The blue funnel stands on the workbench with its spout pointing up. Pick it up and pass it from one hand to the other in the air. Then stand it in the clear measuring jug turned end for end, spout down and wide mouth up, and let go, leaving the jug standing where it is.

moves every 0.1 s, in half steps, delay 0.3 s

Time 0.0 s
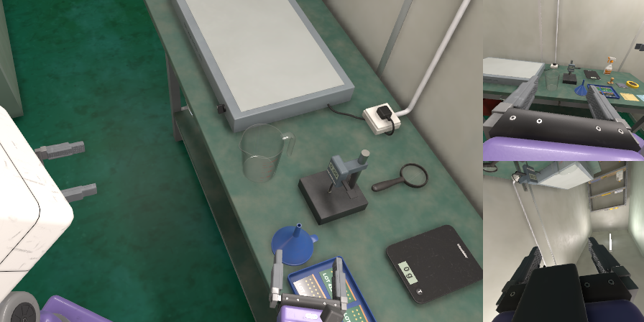C555 R542699331510512599401495511094e467672252 L436713385592512538537508407094e369674296

hold
L508498503499500501500
L521496507497500503500
L545496515493500504500
L572496522487498507500
L592498525484498510500
L602504521483498511500
L603510514483498511500
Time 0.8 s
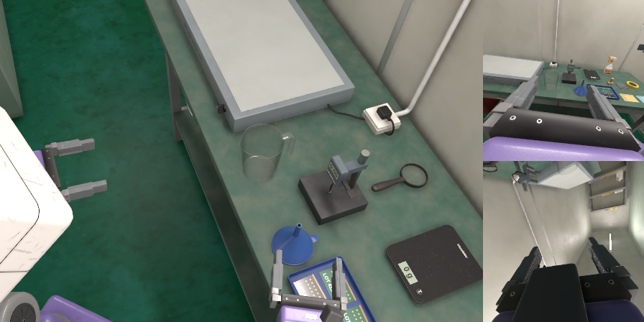C555 R542699331510512599401495511094e467672252 L448712388591519537537503407094e369672300

L605516507483498511500
L603524502484498513500
L603530500484498513500
L600534494483498511500
L596538490483498511500
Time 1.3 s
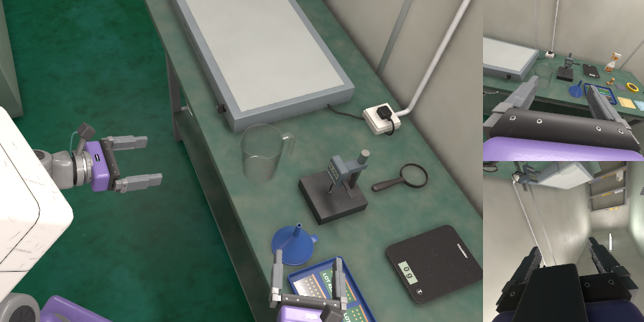C555 R542699331510512599401495511094e467672252 L473715391588533534538494408094e373670320

L581536488486498508500
L558526491490498507500e541506547
L543520492493498504500e542498517
L540518492494498506500e548496506
L540520492494500506500e548496503
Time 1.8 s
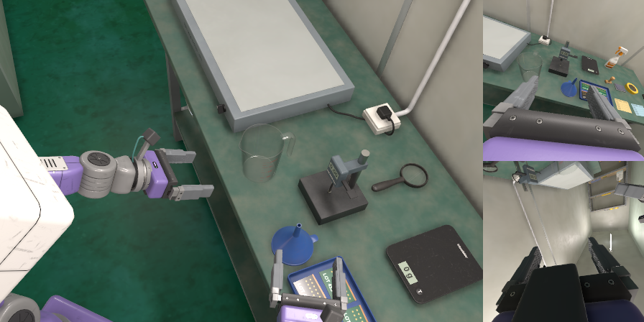C555 R542699331510512599401495511094e467672252 L496725388584546530541485410094e383671341

L547526491494500506500e558496499
L561540485496498510500
L575548480497496514500e603498480
L582556478500496517500
L582560478504494518481
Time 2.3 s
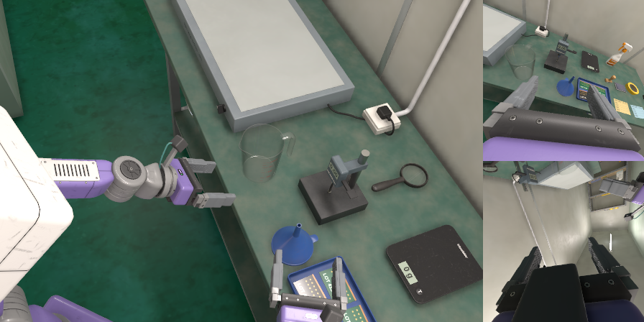C555 R542699331510512599401495511094e467672252 L510733385580553529543484411094e399670341

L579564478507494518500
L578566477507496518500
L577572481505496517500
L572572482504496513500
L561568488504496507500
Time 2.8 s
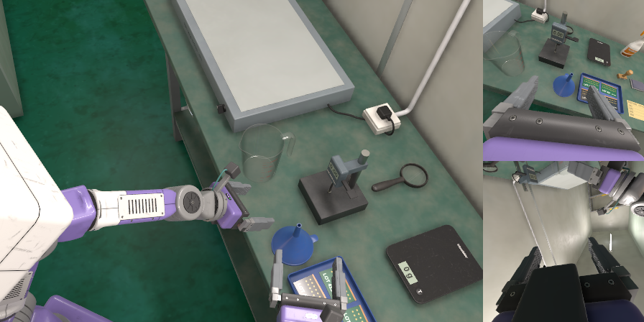C555 R542699331510512599401495511094e467672252 L529748380569564534548494413087e433675326

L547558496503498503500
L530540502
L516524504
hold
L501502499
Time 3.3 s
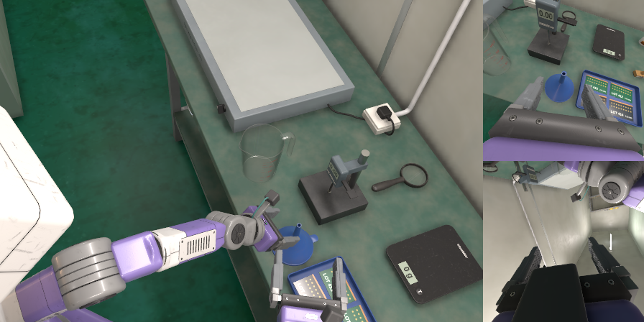C555 R542699331510512599401495511094e467672252 L544765377564567537550500414075e452689318

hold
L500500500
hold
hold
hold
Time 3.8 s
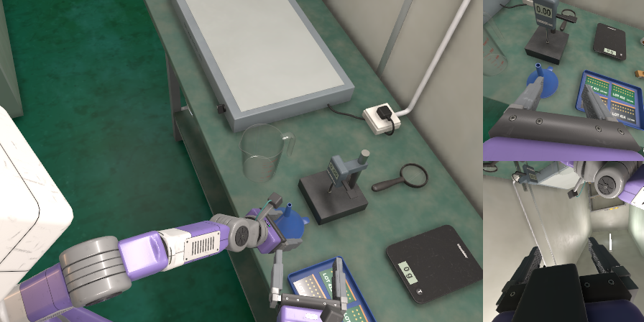C555 R542699331510512599401495511094e467672252 L545766377564567537550500414075e453689320

L496500518499496501500
L488500539499492501500
L478500566500488500500
L471498582500486500500
L477498570500488500500
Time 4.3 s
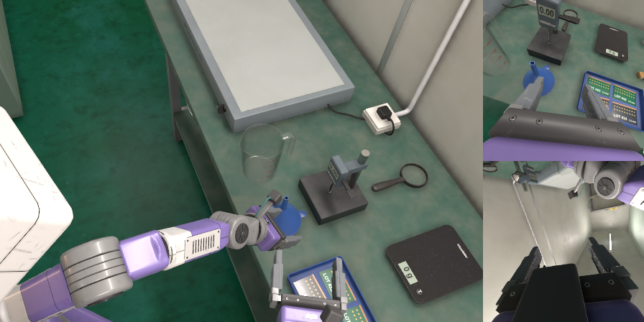C555 R542699331510512599401495511094e467672252 L544766381563568539553500415075e454690320

L485500545500492500500
L493500521
hold
hold
hold
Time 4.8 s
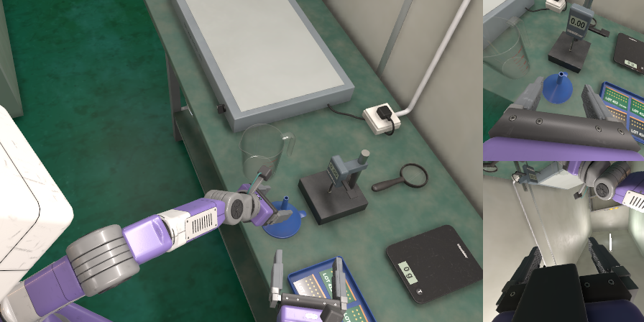C555 R542699331510512599401495511094e467672252 L539766396559568544560500420075e455692326

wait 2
L504508504500500500480
L510518510
L520532517
L525544523500498500500
L531548526
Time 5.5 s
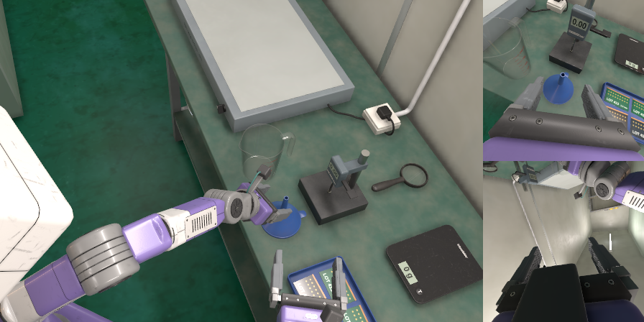C555 R542699331510512599401495511094e467672252 L540767397559568544560500420075e456693327

L532546527
L528538523
L522530517501500499460
L515518513501500499460
L510512507500500500460
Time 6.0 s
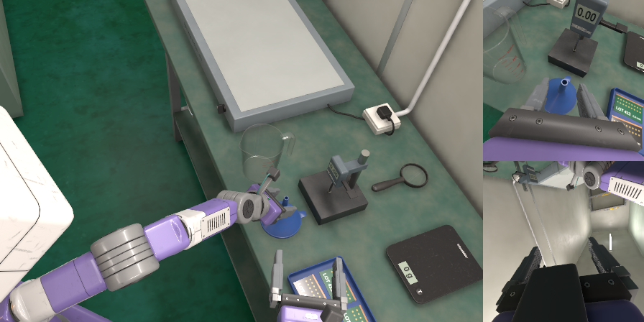C555 R542699331510512599401495511094e467672252 L547778403558568545561500421055e464705333

L504504504
hold
hold
L500490500
L500472500
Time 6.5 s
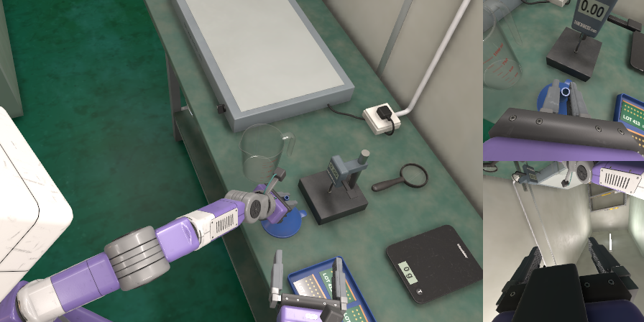C555 R542699331510512599401495511094e467672252 L550782406559567545561500421019e466709334

L500438500
L500416497
L499408499496496496500
L494412500489492491500
R499500504499498499500 L489428500482488487500
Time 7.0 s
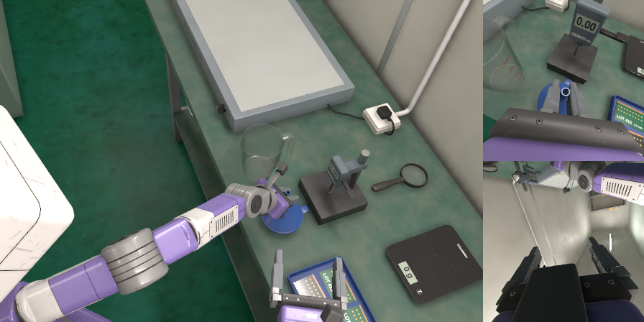C555 R542699331510512599401495511094e467672252 L550770405559568545561500421019e465706330

R496500510499496496500 L483448500478484483500
R491502523497488491500 L476470498475482480500
R487502535494482486500 L473484498475482480500
R484504547492478480500 L472490500475482480500
R484504552490474479500 L470490498475482480500
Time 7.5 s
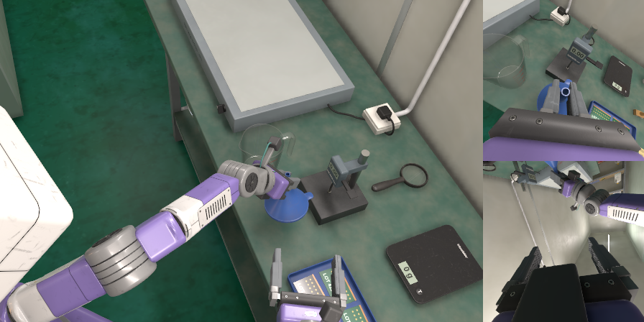C555 R541699333506513599400498506094e469671252 L546753405562567541568478430019e459697329

R485504554492472477500 L469490500476482481500
R488506554492472477500 L469490500475482483500
R491508554492472477500 L470490501473482481500
R491508554492474477500 L472490500475482480500
R494508554492474477500 L470490498475482480500
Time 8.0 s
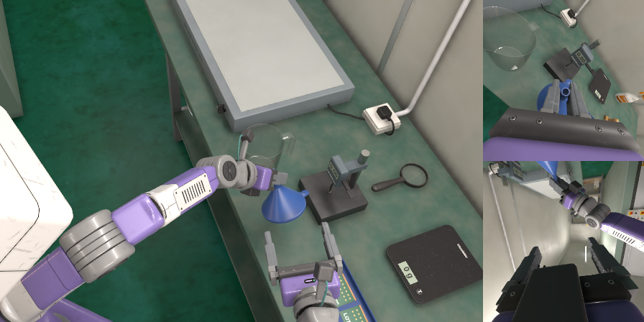C555 R537700348484523596404519479094e481670256 L538750405568564536572449453019e450689332

R495508552492474477460 L469488500475482480500
R499508554493474476460 L470488501475482480500
R502510554496474473460 L470490501476482481500
R504510552499476473500 L470490498475482480500
R505512551499476473460 L469490500475482480500
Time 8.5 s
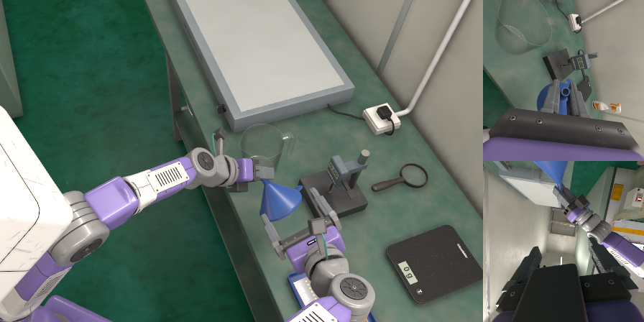C555 R536702361468534588417535457094e495670265 L530747405573559534567430477019e440682336

R509512550499476473464 L470488501475482480500
R511514551499476473500 L470490501475484480500
R511516551499478473500 L470490501475484480500
R512518550500478472500 L470490501476482481500
R511520548500476472500 L469488500475482483500
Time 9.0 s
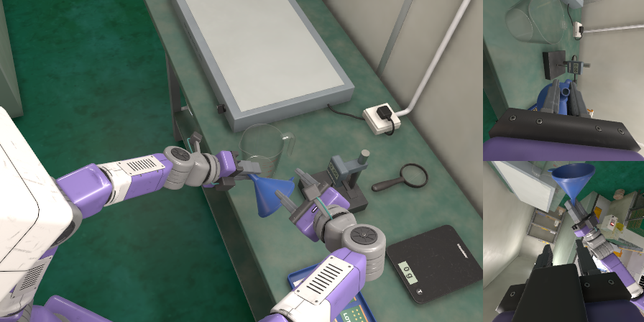C555 R538706375459545579441552439040e508673277 L522744405578553533554416506019e430677340

R512524547499476473500 L469488500475482480500
R507526547499476473500 L470490501475482480500
R502528545499476473500 L473490501475482480500
R498528538499478476500 L479490501476484481500
R495528530499482479500 L484494501478484483500
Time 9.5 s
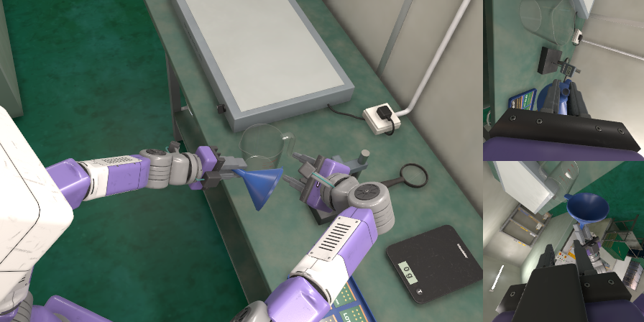C555 R541712389455557569471563428040e518679291 L514741405581546535535413534019e422674340

R494520520500488486500 L492496500485488487500
R494512511501494493500 L497498500490492493500
R499504504501498496500
L500500500499500499500
R500500500
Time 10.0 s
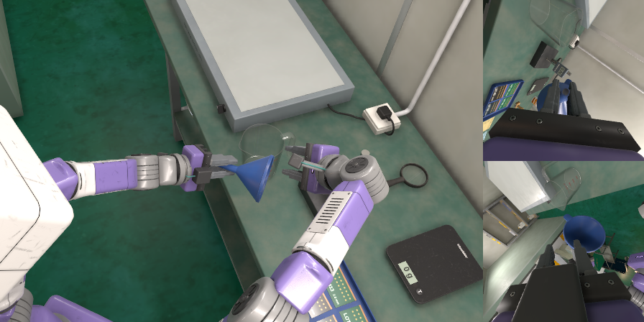C555 R540718396456565562492566425040e521683299 L510740406583542538518417553019e418673340

hold
R500502500
R496508507
R491518517
R481532530499500501500
R476542538
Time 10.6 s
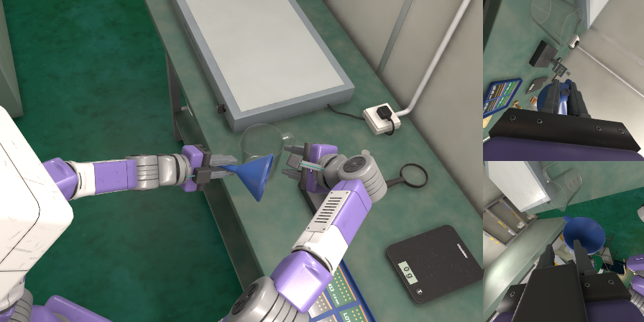C555 R540718396456565562493566425040e521683299 L510740406583542537518417553019e418673340

R476540538
R480532531501500501460
R484522521
R490514513
R494506506
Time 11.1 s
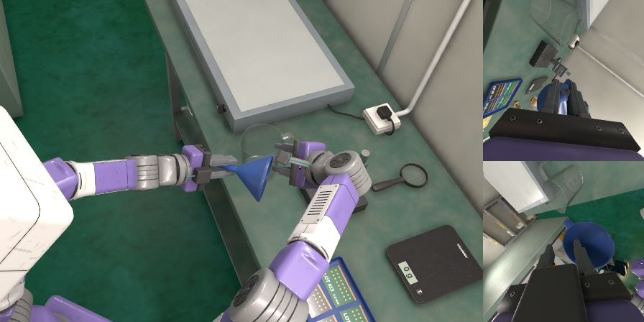C555 R534728405455565561492566425040e522685305 L510740406583542537518417553019e418673340

hold
hold
hold
hold
hold
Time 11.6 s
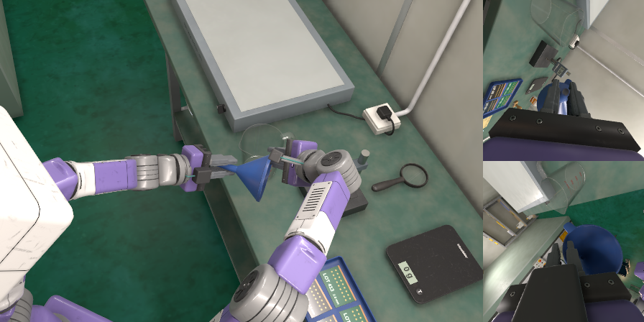C555 R532730407455565562492566425008e522686306 L510740406583542537518417553019e418673340

hold
R501500499499500499500 L500500500500500500531
hold
hold
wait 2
R499500501
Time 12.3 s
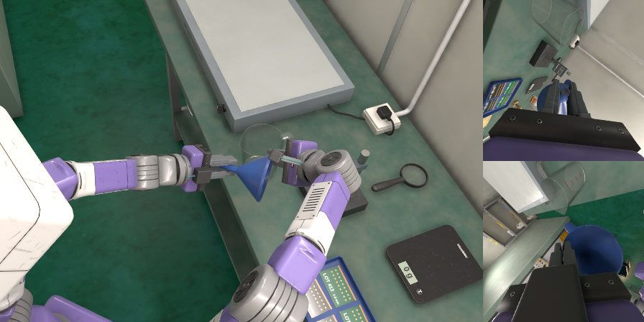C555 R533730407456565562492566425007e522685305 L510740406583542537518417554025e418673340

hold
hold
L490496496500500500540
L472486486500500500540
R499500501501500499500 L447472474500500500531
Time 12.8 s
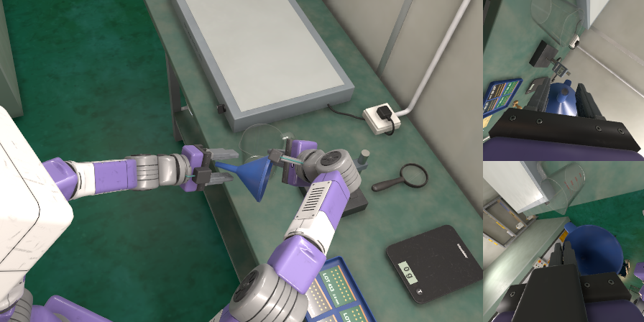C555 R533730407456565561492566425007e522685306 L510740406583542537518417553050e418673340

R497498503501498496500 L424460465
R494498508503494489500 L413456460
R491498517504490479500 L413458460
R488498525506486469500 L424464465500500500500
R487498530506484466500 L442472473
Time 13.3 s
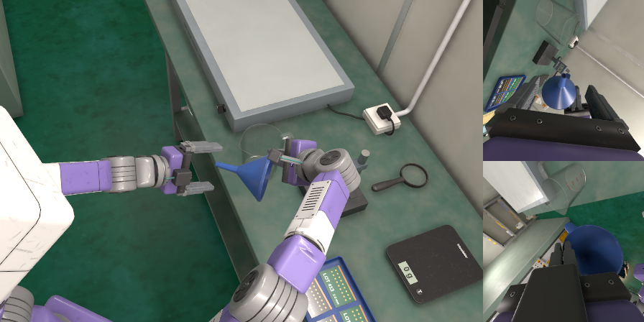C555 R532730408458567561499567426007e522685306 L493731397583542538517417553090e397668336

R488498531506484466500 L463482483
R490498530509484466500 L483492491
R491498531509484466500
R488498531506484466500
R490498532507484465500
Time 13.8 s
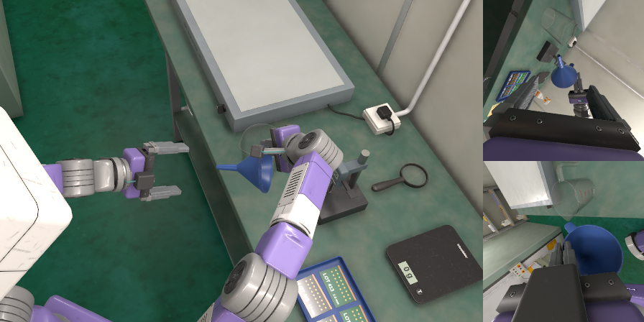C555 R529729416471574560531567432007e518685311 L481725393583542538517417553094e375671333

R494496534509484466500
R497496534507484468500
R498496535506484466500
R498496535507484465500
R497498534509484466500
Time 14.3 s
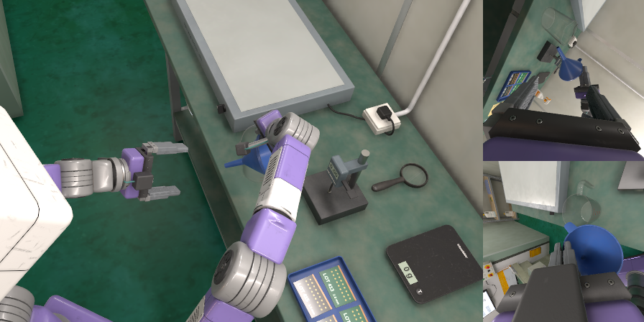C555 R527729424484577562558558442007e514685317 L481725392583542538517417553094e375671333

R494498534509484466500
R491498534507484465500
R487500532507484465500
R487502532507484468500
R487502532507484468500
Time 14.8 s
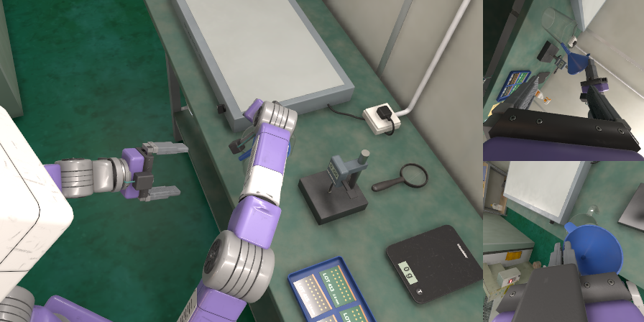C555 R526728434499576566581538456007e509686322 L482725392583542538517417553094e375671333

R487502532507484465500
R486504531507484465500
R486504531509484466500
R488508528507484468500
R488510525506486469500
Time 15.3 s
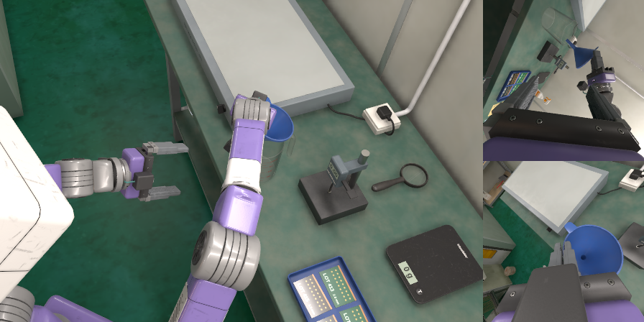C555 R522729442512569571595512472007e504686326 L481725393583542538517417553094e375671333

R491506520504490476500
R493504513503494486500
R497504506
R501502501501498499500
hold
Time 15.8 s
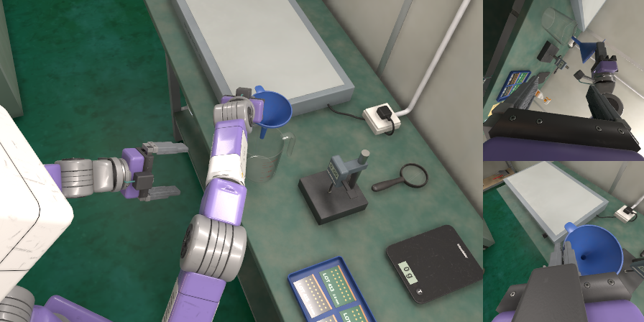C555 R520730449520562576598490483007e500687330 L481725393583542538517417553094e375671333

hold
hold
R500514500
R499530501
R499552501
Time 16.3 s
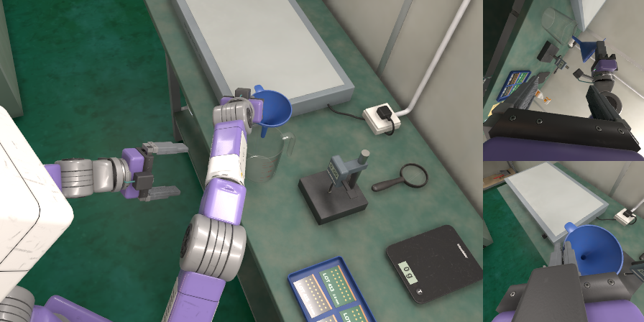C555 R520731449520561577598489484007e500687330 L481725393583542538517417553094e375671333

R499570501
R499580501497500500500
R499580501
R500572500
R500562500
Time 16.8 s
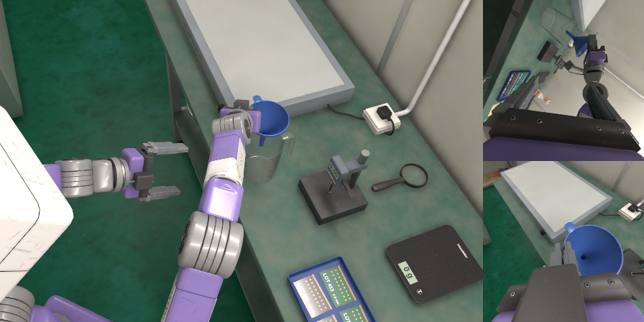C555 R519748449519562576598489484007e499689333 L481725393583542538517417553094e375671333

R500548500
R500538500
R500526500
R500514500
R500506500
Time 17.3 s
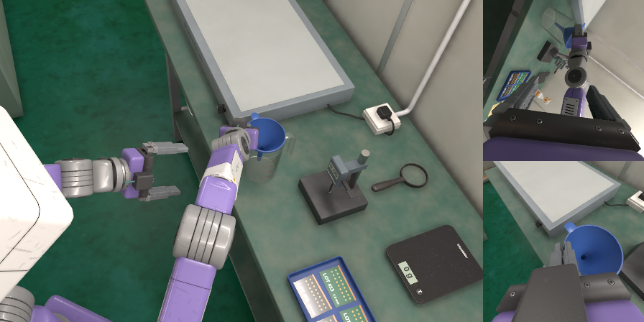C555 R519761449519562576598489484007e496693338 L481725393583542538517417553094e375671333

hold
hold
R500500500
R500500500500500500521
hold
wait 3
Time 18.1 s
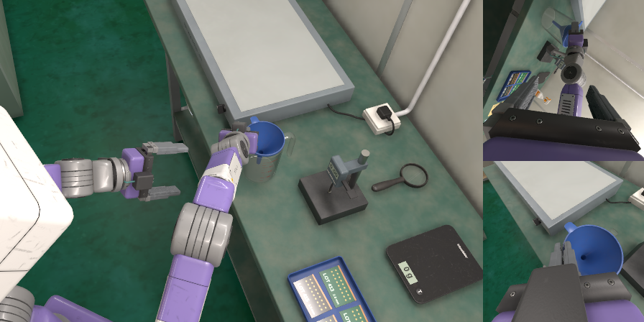C555 R519763449519562576598489484007e495694339 L481725393583542538517417553094e375671333

hold
R499498499
R499488496
R497472489500500500540
R493450470500500500540
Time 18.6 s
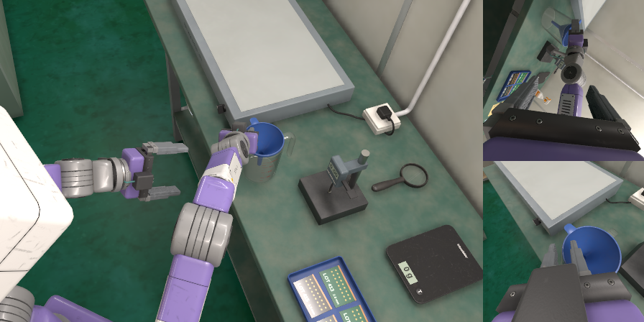C555 R519763449519562576598489484028e495694338 L481725393583542538517417553094e375671333

R489434455500500500540
R485428442500500500540
R485434436500500500540
R485444442500500500540
R489458452499500501540e505470445
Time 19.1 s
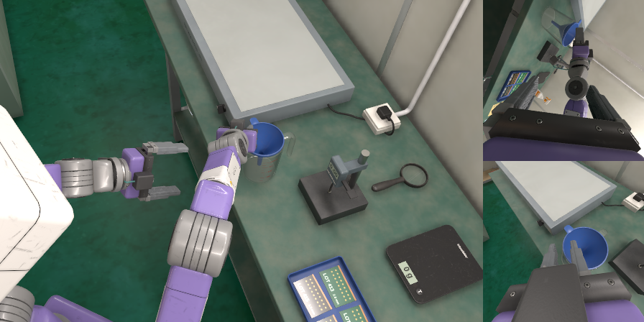C555 R517749440520562576598489484040e494684327 L481725392583542538517417553094e375671333

R492472466e509482460
R496484479e504490476
R497492491e500494489
Re500498497
hold
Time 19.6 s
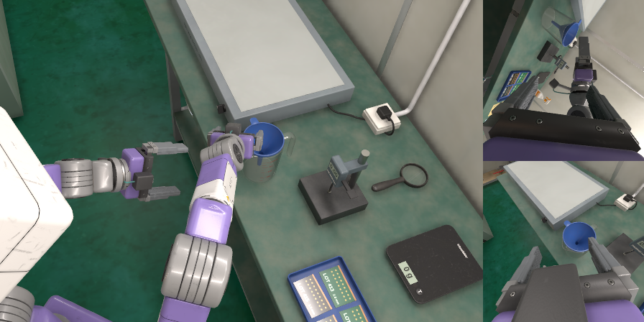C555 R514739428519562576598489484094e494676314 L481725392583542538517417553094e375671333

hold
hold
hold
hold
hold
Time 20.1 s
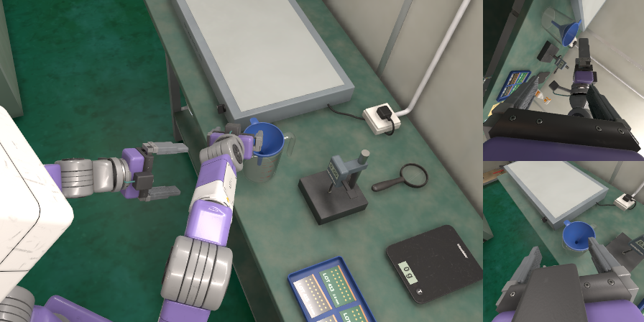C555 R514739428519562576598489484094e494676314 L481725392583542538517417553094e375671333

hold
hold
hold
hold
hold
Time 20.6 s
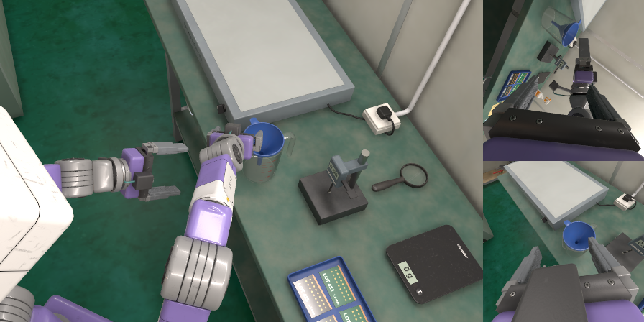C555 R514739428519562576598489484094e494676314 L481725393583542538517417553094e375671333

done
